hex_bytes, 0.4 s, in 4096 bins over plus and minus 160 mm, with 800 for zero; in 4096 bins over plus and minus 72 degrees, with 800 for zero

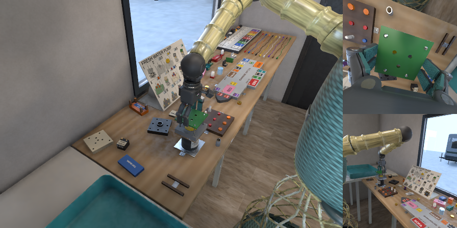R 76 568 696, 0 100 0, -56 0 -83, 103. Base. Camera 744, 0 63 78, 100 0 0

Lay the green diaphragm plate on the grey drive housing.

8087FC9E98008008002B7800800800
